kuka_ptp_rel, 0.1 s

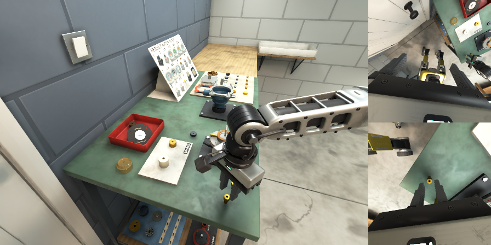R joints 96 70 -111 135 -99 78 -33, 303 -249 60, 0 0 -100, 99 14 0, 25. L joints 156 22 -124 77 -33 104 -136, 380 136 457, 0 0 -100, 0 -100 0, 110. Torso joints 431. Base. Head -25 36. Camera 119 -37 460, 73 -34 -59, -42 -91 0

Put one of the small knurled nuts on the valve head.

R: PTP_REL {A1 -0.81, A2 -0.23, A3 -0.33, A4 -0.28, A5 -0.93, A6 -0.64, A7 0.16}
